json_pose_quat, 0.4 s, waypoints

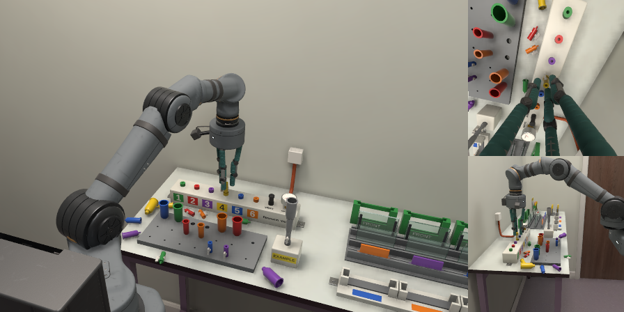R 643 -37 918, 0 1 -100, 51 86 1, 23. Base. Camera -390 -394 1641, 82 27 -50, 32 -95 2
{"arm": {"position": [0.643, -0.037, 0.918], "rotation": [0.001, -0.265, -0.964, -0.004], "gripper": 0.023}, "base": [0.000, 0.000, 0.000]}

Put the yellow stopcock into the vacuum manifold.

{"arm": {"position": [0.644, -0.038, 0.911], "rotation": [0.001, -0.266, -0.964, -0.003], "gripper": 0.000}}
